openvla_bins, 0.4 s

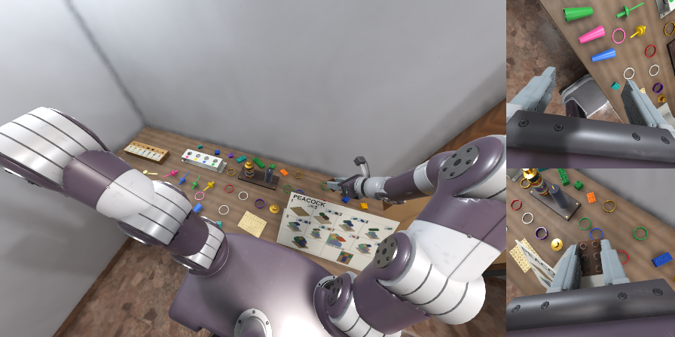R 329 59 685, -28 -1 96, 90 -35 26, 30. L -428 115 641, 8 35 93, 88 -47 10, 94. Base. Camera 908, 0 -60 -80

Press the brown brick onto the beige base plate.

127 129 127 128 128 128 56 127 129 127 128 128 128 255 60 167 128
